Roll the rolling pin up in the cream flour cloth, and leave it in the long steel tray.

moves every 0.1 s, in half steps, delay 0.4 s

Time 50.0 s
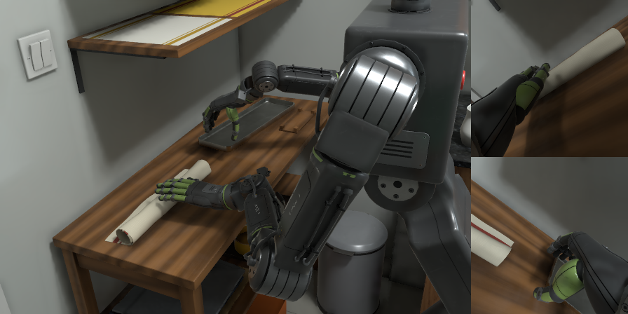C528 R481646565484598508412482545068t515505625i521588626m504588625r488589622l473591608e584616561 L464673503458587526579550463030t555397575i527357597m504347602r482355598l460377585e509636404

hold
hold
hold
hold
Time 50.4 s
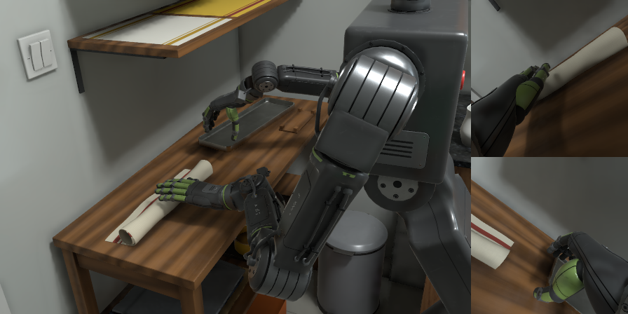C528 R481646565484598508412482545068t515505625i521588626m504588625r488589622l473591608e584616561 L464673503458587526579550463030t555397574i527357597m504347602r482355598l460377585e509636404

L504510496
L509522494
L509528494
L504524496
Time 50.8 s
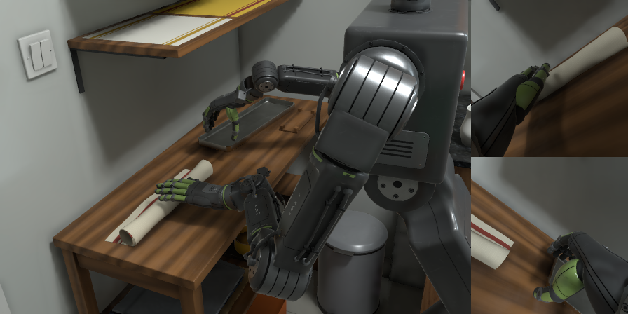C528 R481646565484598508412482545068t515505625i521588626m504588625r488589622l473591608e584616561 L464673503458587526579550463030t555397575i527357597m504347602r482355598l460377585e509636404

L501514496
L500506497
L490504501r500503504
L477504508i500502503r500504504
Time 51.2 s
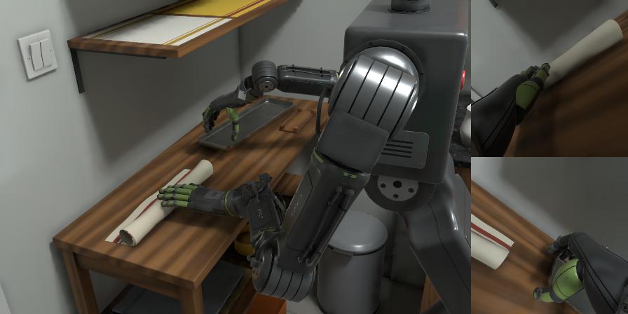C528 R481646565484598508412482545068t515505625i521588626m504588625r488589622l473591608e584616561 L465678503457586527578550463030t555397574i527356596m504347602r482353595l460377585e511637404

L459504518r500505505
L445502526
L435502530500500497500i500502503r500504504e464480543
L429502533l500503504
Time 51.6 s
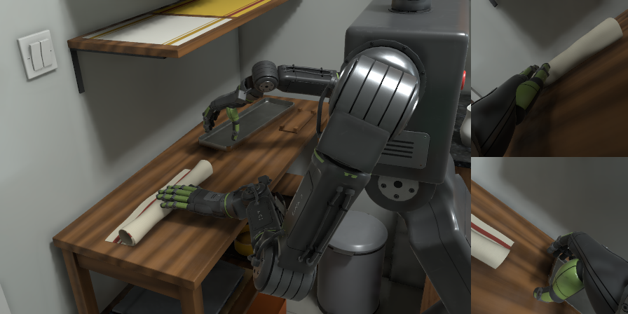C528 R481646565484598508412482545068t515505625i521588626m504588625r488589622l473591608e584616561 L463678504457586527578551463031t555397574i527355595m504347602r483353595l460377585e510636405

L428500532
L433498529t500500501i500499499r500498499l500503504
L447496521i500498497r500498498
L462494512t499501502r500498498
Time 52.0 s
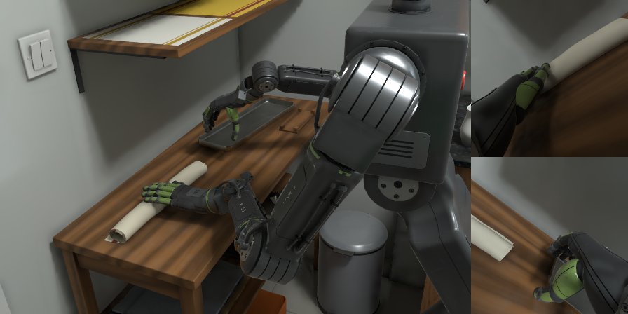C528 R481646565484598508412482545068t515505625i521588626m504588625r488589622l473591608e584616561 L450678511456586527578551463029t555396573i527357598m504347602r483358600l460376583e504633414

L479482504t498501503l500499499
L492472500i500499498
L497470497l500499498
L500476497t500499500
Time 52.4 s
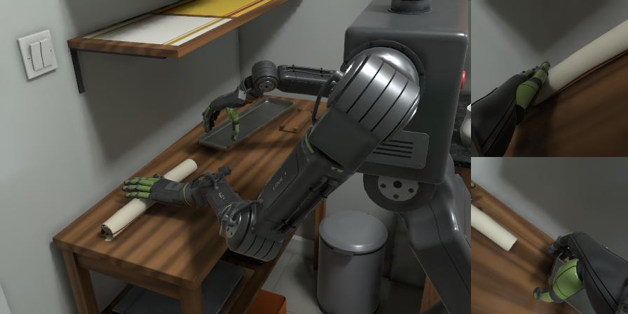C528 R481646565484598508412482545068t515505625i521588626m504588625r488589622l473591608e584616561 L439677516457586527578550463029t557396573i527357598m504347602r483356598l460379587e500628422

L501484499
hold
Lt501500499
hold
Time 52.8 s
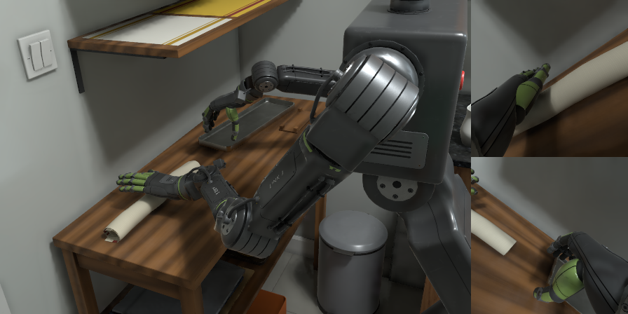C528 R481646565484598508412482545068t515505625i521588626m504588625r488589622l473591608e584616561 L438673516457587527578550463029t555397575i527359600m504347602r483355598l460378585e498628421

Lt500500499
hold
L504498496
L520500489e500504486
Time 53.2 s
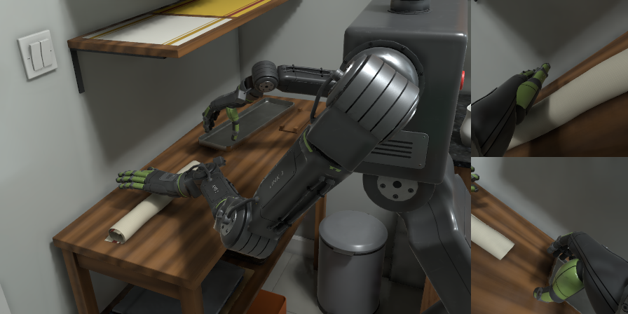C528 R481646565484598508412482545068t515505625i521588626m504588625r488589622l473591608e584616561 L438672516457586527578550463028t556396574i527359600m504347602r483355598l460378585e498628421

L537502478
L560504467t500500501
L574506461
L574510461
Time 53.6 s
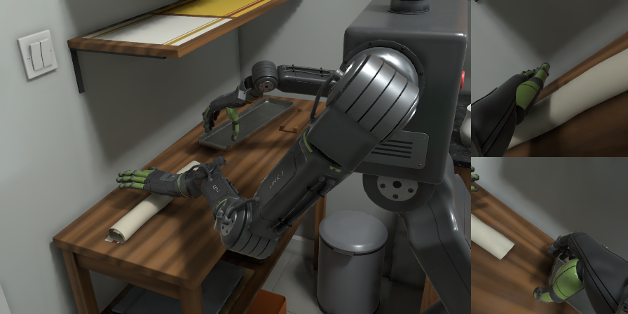C528 R481646565484598508412482545068t515505625i521588626m504588625r488589622l473591608e584616561 L439672516457586527578550463028t555396574i527359600m504347602r482355598l460378585e498628420

L563514467e527516465
L537524478e516508482
L513530490t501500500
L503524497
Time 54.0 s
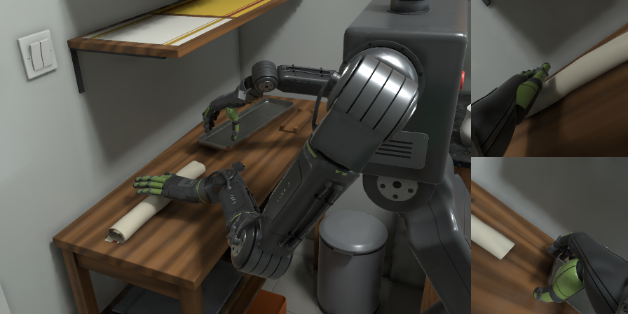C528 R481646565484598508412482545068t515505625i521588626m504588625r488589622l473591608e584616561 L453674509457586527578550463028t556396575i527359600m504347602r483355598l460378585e505634410

L501512499i500498497
L494508500t497499500i501499498
L483508505i501499498r500502502
L469506514t499500500i501499498r500502503
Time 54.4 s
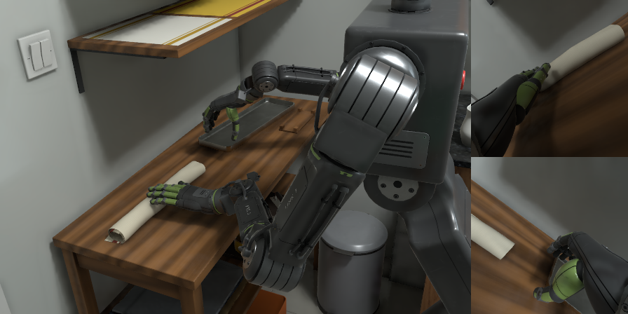C528 R481646565484598508412482545068t515505625i521588626m504588625r488589622l473591608e584616561 L458678506457586527578551464030t557397575i526356597m504347602r482354596l460378585e507635408

L456504521t501500500r500502503
L447502523i501500498r500502503
L447504523i501500498r500502502l500502503
L455504519i501499497
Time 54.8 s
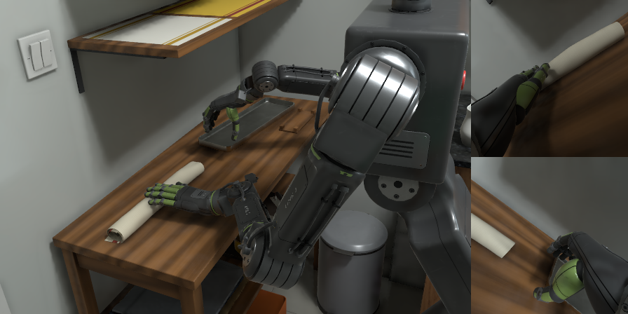C528 R481646565484598508412482545068t515505625i521588626m504588625r488589622l473591608e584616561 L455679508456586527578551463030t554396575i527355595m504347602r482354596l460377584e506634411

L464504515i501498495l500503504
L479504507i501497493r500499499l499503504
L490500501i500496492l499503504
L497490497t500502502i500499498r500499499l499503504e489494497
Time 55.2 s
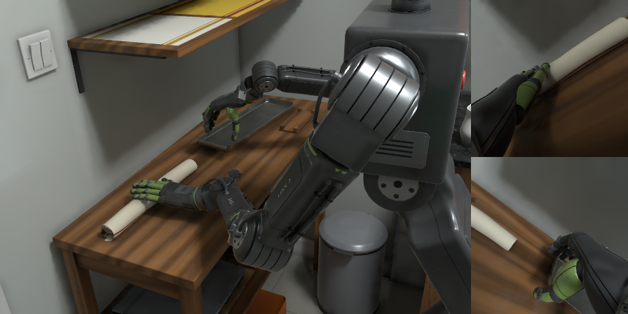C528 R481646565484598508412482545068t515505625i521588626m504588625r488589622l473591608e584616561 L444678513456586527577551463029t555395573i527355596m504347602r482356599l460375583e502631418

L499480496t501502502i499502503
L499474496t501501502
L500472497i499504506
L501480499t500499500l501500499
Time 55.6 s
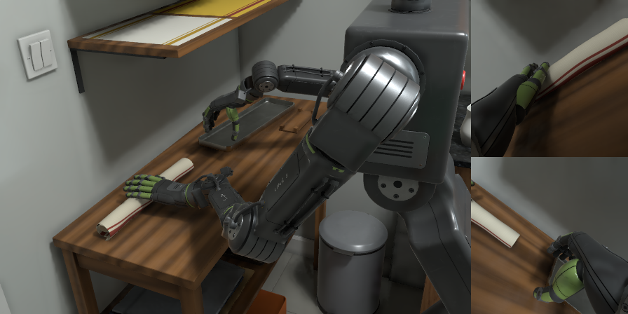C528 R481646565484598508412482545068t515505625i521588626m504588625r488589622l473591608e584616561 L442677515457586527578551463031t555396574i528352589m504347602r482355598l460377585e500629420

hold
Lt499499499l500498497
hold
L501496499
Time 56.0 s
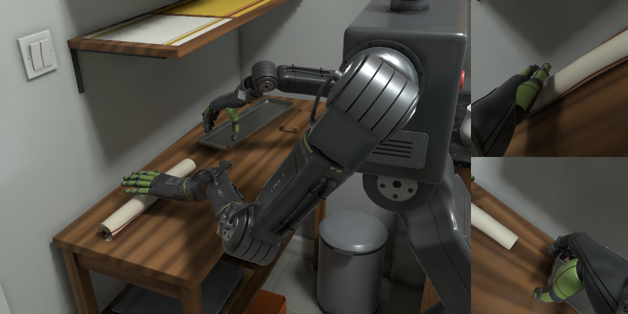C528 R481646565484598508412482545068t515505625i521588626m504588625r488589622l473591608e584616561 L441673514457586527578550463031t557397575i527356596m504347602r482355598l460379588e499629418

Lt501500500
hold
L500498494
L499496482t497499500
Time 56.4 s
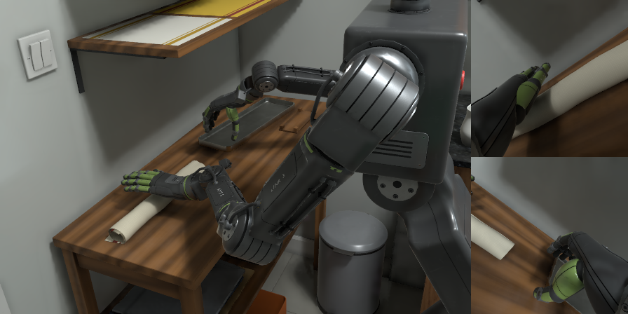C528 R481646565484598508412482545068t515505625i521588626m504588625r488589622l473591608e584616561 L441673515457586527578550463029t556396574i527357597m504347602r482355598l460377585e499629419

L498492463
R496498490 L496486433
R487498479 L494480408t501500500e488504408
R471498456499498496500 L494478391e488496394
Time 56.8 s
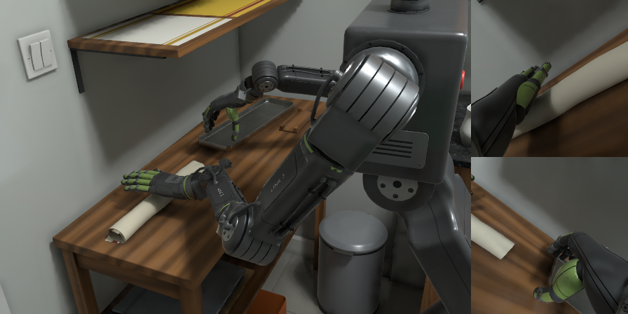C528 R481646565484598508412482545068t515505625i521588626m504588625r488589622l473591608e584616561 L441672513457586527578550463030t557396574i527357597m504347602r482355598l460377585e499629417

R454500436497498494500 L494476388e491488391
R440500422497498494500 L494478388t501500500e497482394
R437502416497496494500 L494480391e500476397
R434502413497496494500 L494476391e502468397
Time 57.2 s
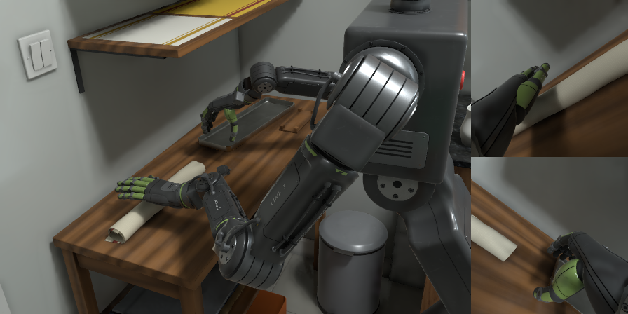C528 R478646561485599507412484544068t515505625i521588626m504588625r488589622l473591608e580618560 L440669496457586527578550463029t556396574i527357597m504347602r482355598l460377585e497630399

R437502413497496491500 L494476391t497499500e505462400
R436500412497496491500 L494478388t496499500e510454401
R437502413497498494500 L494478391t497499500e511446405
R436502414497498494500 L495478401t502501500e512444418
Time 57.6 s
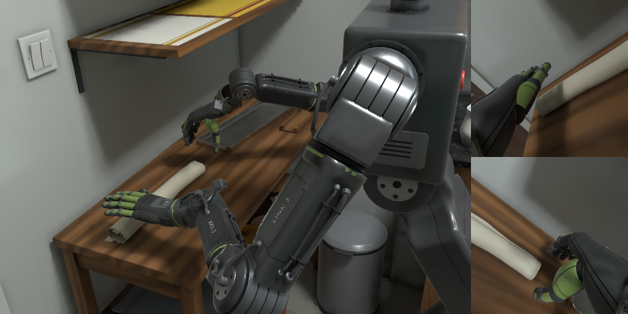C528 R464647543490599504410489543068t515505625i521588626m504588625r488589622l473591608e562622551 L439665472458586527578550463030t557397574i527357597m504347602r482355598l460377585e497625376

R439502417497496494500 L497482414t502501500e513448431
R444500426497496494500 L498488443e509464455
R457502439 L500492472
R474500462499500499500 L502494490
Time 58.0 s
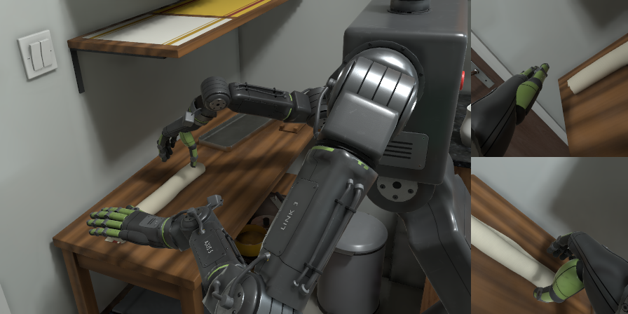C528 R450649525496600502409496541068t515505625i521588626m504588625r488589622l473591608e544622538 L437660449458586527578550463029t554396574i527357597m504347602r482355598l460377585e500614356

R489500483
hold
hold
hold
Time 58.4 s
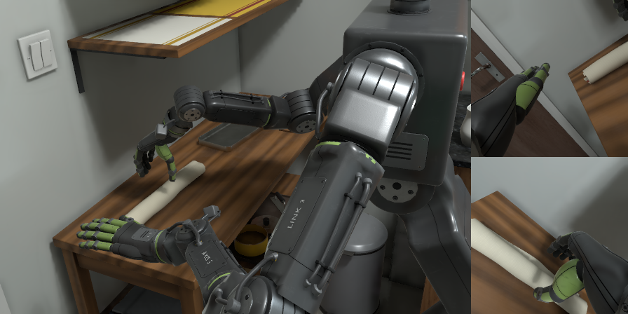C528 R440649511500600501408499540068t515505625i521588626m504588625r488589622l473591608e533619528 L437659441458587527579550463030t555396574i527357597m504347602r482355598l460377585e501608349

L501498501
hold
hold
R503498503 L503498503
R504498504 L504498504
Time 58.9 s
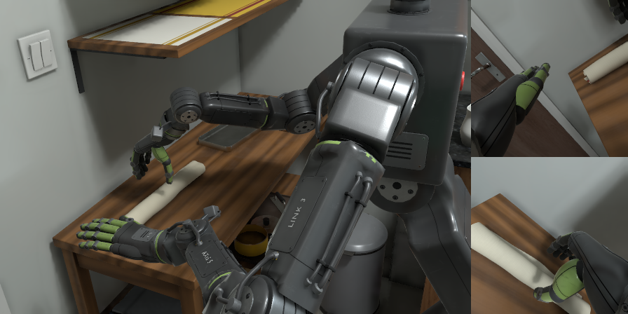C528 R440649511499600500408499540068t515505625i521588626m504588625r488589622l473591608e533619528 L437659441458587527579550463030t555396574i527357597m504347602r482355598l460377585e501608349

hold
hold
hold
R503514500
R503530500
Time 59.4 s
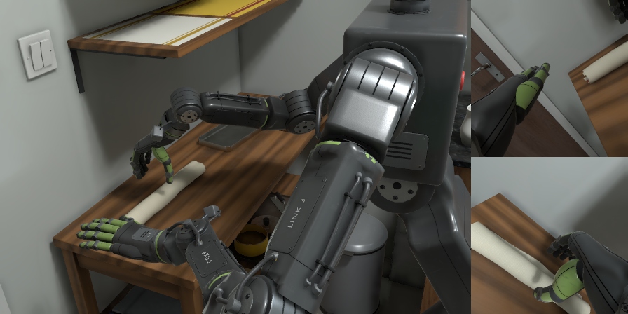C528 R440649511499600500408499540068t515505625i521588626m504588625r488589622l473591608e533619528 L437659441458587527579550463030t555396574i527357597m504347602r482355598l460377585e501609349

R503544500
R503550500t500504500i500497500m500495500r500496500l500494501
R504550501
R503540503m500495500r500496500
R501524501t500503500i500497500r500496500
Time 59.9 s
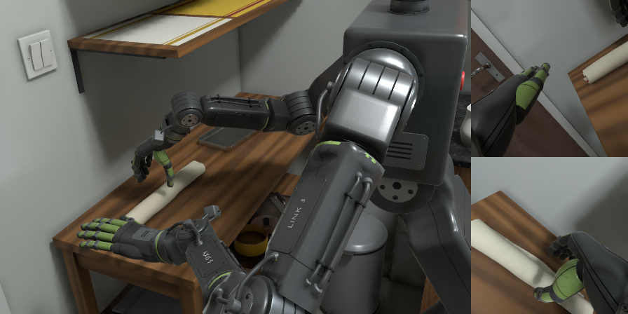C528 R440654511499600500408499540068t515505625i521588626m504588625r488589622l473591608e534620527 L437659441458587527579550463030t555396574i527357597m504347602r482355598l460377585e501609349

R503510500500498500500i500499500
R503502500t501517498i500492499m500495499r500498500
Rt500505500i500498500m500498500
Rt501521497i500488499m500495499
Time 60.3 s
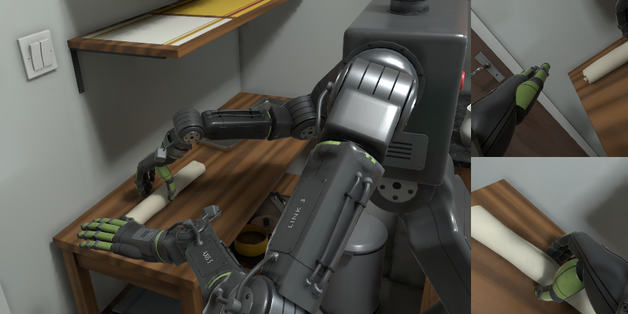C528 R440664511500600500408500540061t515508625i521585626m504583625r488585622l473585609e536623525 L437659441458587527579550463030t555396574i527357597m504347602r482355598l460377585e501609349

Rt500502500i500495500m500495500r500494500l500495500
Rt500508500i500488500m500488500r500488500l500488500
Rt500496501i500499500m500489501r500488500
Rt500507499i500496499m500499500r500494500
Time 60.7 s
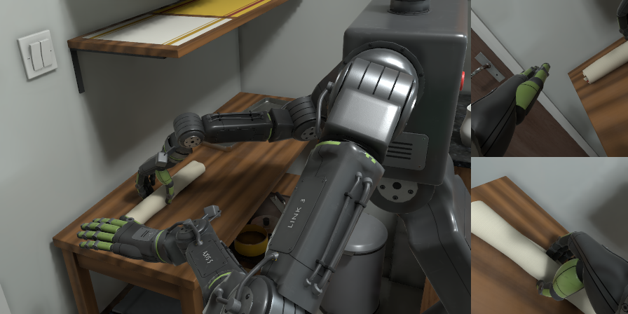C528 R440665511500600500408500539047t515518624i521580625m504580625r488583622l473585609e536623525 L437659441458587527579550463030t555396574i527357597m504347602r482355598l460377585e501609349

Rt502529492i500486497m500495498r500496500l500496500
Rt504544483i500477494m500490496
Rt505547480i499474493m500488496
hold
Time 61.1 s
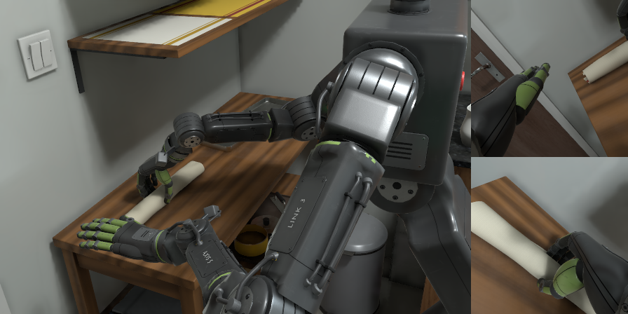C528 R440665511499600500408499539039t515519625i521574626m504572626r488571622l473574609e536623525 L437659441458587527579550463030t555396574i527357597m504347602r482355598l460377585e501609349

Rt505546479i499473492m500486495r500496499l500499500
Ri500472492m501485495r500495499l500498500
Rt505547478l500497500
R503498503i500471492m501484495r501492498
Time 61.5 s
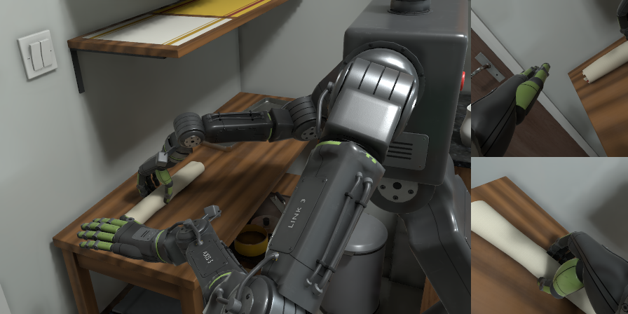C528 R440665511500600500408500539037t515523624i521575626m504574626r488572622l473571609e536623525 L437659441458587527579550463030t555396574i527357597m504347602r482355598l460377585e501609349

R504490504
R504476507
R504454510t505548477i499470491m500484495r500493498l499499500
R506434514
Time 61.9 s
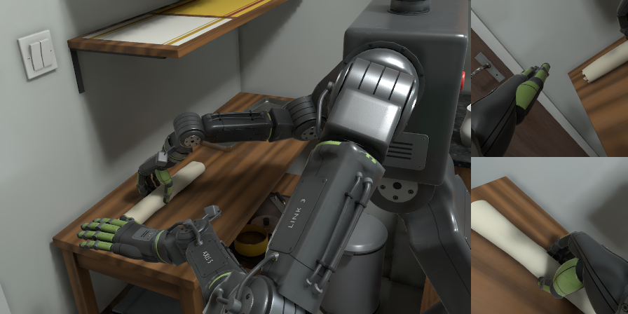C528 R440665511500600500408500539036t516523625i521575626m504574626r488571622l473568609e536623525 L437659441458587527579550463030t555396574i527357597m504347602r482355598l460377585e501609349

R508426517l500499500e491480525
R511428523
R517440537500502500500l500499500
R522458554t503548478
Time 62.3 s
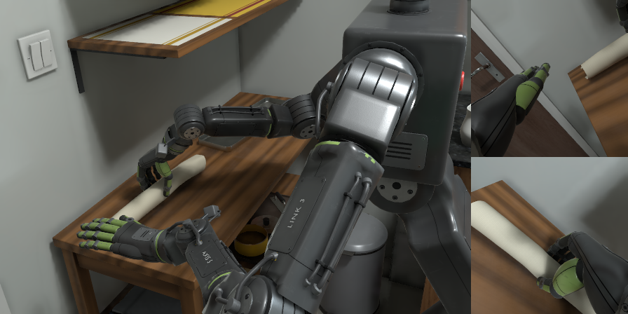C528 R441657513500600500408499539036t518522625i520575626m503573626r487569622l472567609e536621528 L437659441458587527579550463030t555396574i527357597m504347602r482355598l460377585e501609349

R530476577499502499500i500471491
R536490594t502547478
R540498601500502500500t502547479i501471492
R540498601500504500500t502546479
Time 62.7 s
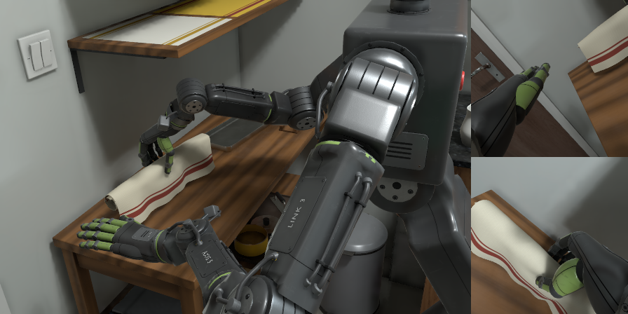C528 R444645521499600501408499540036t519523625i520575626m503572626r487568621l472567609e537618535 L437659441458587527579550463030t555396574i527357597m504347602r482355598l460377585e501609349

R541498599
R540498601500502500500e546486550
R540498601500504500500t502545480i499472492e545482549
R539498602m501486495
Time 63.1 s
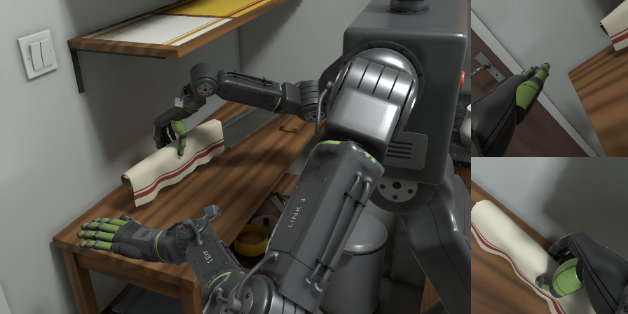C528 R452644541500600500409500541036t519523625i520575626m504572626r487568621l472566609e546618546 L437659442458587527579550463030t555396574i527357597m504347602r482355598l460377585e501609349

R540498601500502500500t502544481
R541498599500502500500
R541498599500504500500
R540498598
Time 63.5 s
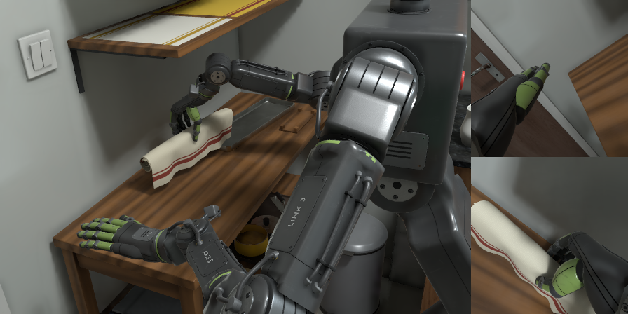C528 R460644563500600500410500543036t519523625i520575626m503572626r487568621l472566609e556615556 L437659441458587527579550463030t555396574i527357597m504347602r482355598l460377585e501609349

R539498599500502500500
R539498599500502500500
R539496599500504500500
R539496597
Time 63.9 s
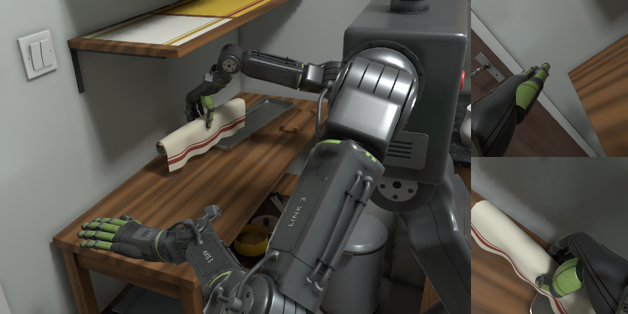C528 R468644585500600500411500545036t519523625i520575626m504572626r487568621l472566609e564611562 L437659442458587527579550463030t555396574i527357597m504347602r482355598l460377585e501609349

R541496597
R541496597501502501500
R539498597501504501500
R536496594
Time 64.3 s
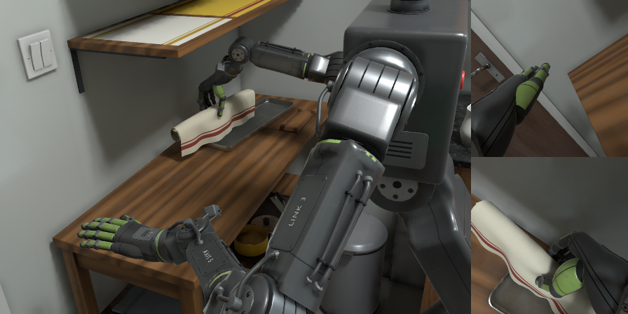C528 R476644606500600499412500547036t519523625i520575626m504572626r487568621l472566609e567606567 L437659442458587527579550463030t555396574i527357597m504347602r482355598l460377585e501609349

R532496581501502499500
R525496562501502499500
R517496534
R507494513
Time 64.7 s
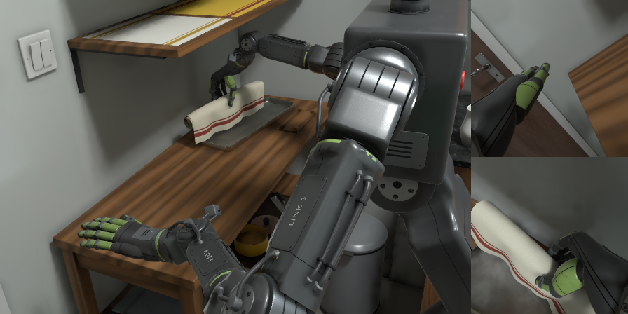C528 R484644628499600500412499548036t519523625i520575626m504572626r487568621l472566609e565600570 L437659442458587527579550463030t555396574i527357597m504347602r482355598l460377585e501609349

R503494503
hold
hold
hold
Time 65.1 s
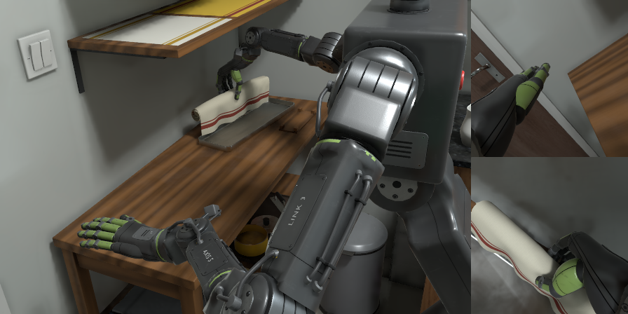C528 R488644637500600500413500549036t519523625i520575626m504572626r487568621l472566609e560595571 L437659442458587527579550463030t555396574i527357597m504347602r482355598l460377585e501609349

hold
R501496496
R501494493
hold
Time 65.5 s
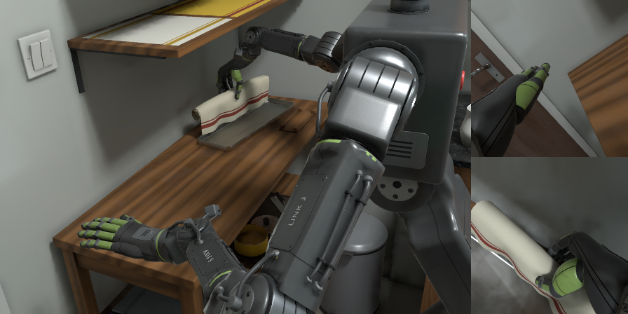C528 R488644638500600500413500549036t519523625i520575626m504572626r487568621l472566609e560595571 L437659442458587527579550463030t555396574i527357597m504347602r482355598l460377585e501609349

hold
hold
hold
hold
